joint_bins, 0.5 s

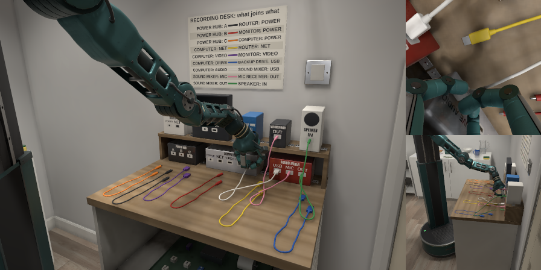R joints -45 44 34 -42 -48 -104, 542 389 41, 14 16 -98, -98 13 -12, 13, tips 0 -17 139, -10 -6 121, -15 8 139. Torso joints 730. Base. Camera 213 -501 430, 17 95 -26, 98 -18 -2

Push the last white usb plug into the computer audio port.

128 126 131 129 127 127 0 128 128 128 128 128 128 128 128 128 128 128 128 128
